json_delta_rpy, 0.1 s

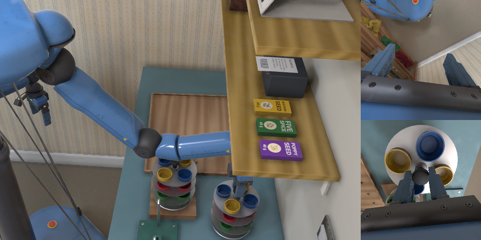R 411 -687 1033, 0 0 -100, -63 -78 0, 30. L 181 207 906, 1 0 -100, 0 100 0, 94. Base. Camera -373 -1149 2085, 55 52 -65, 71 -70 5

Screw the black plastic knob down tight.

{"right": {"position": {"x": 0.0, "y": -0.1, "z": 0.0}, "rotation": {"roll": 0.4, "pitch": -0.2, "yaw": -0.1}, "grip": 0.43}}
